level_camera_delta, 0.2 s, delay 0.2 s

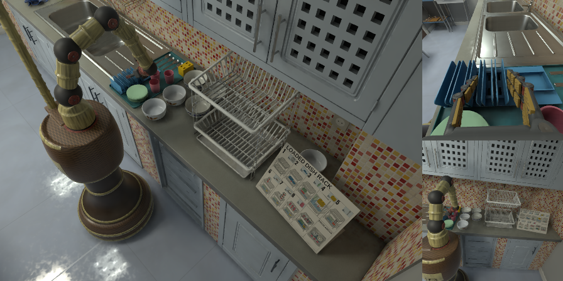R -497 1345 1590, -55 62 56, 72 0 70, 74. Base. Camera 1424, 0 79 61, 100 0 0

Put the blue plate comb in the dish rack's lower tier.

R494516505500500500499 B500500500
